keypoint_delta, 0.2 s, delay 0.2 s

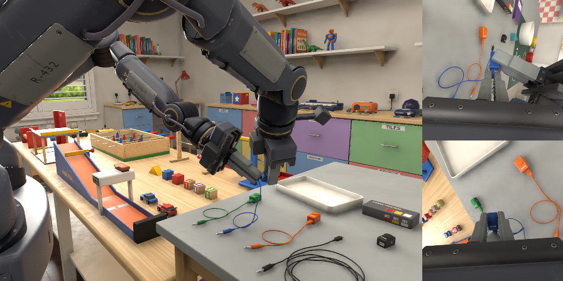R 123 201 627, 4 88 47, 17 46 -87, 17. L 87 199 621, 72 52 -46, 37 -85 -37, 4. Camera 304, 0 19 98, 100 2 0

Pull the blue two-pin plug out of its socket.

R500499500503508485498493514 L491498497499503502502496499
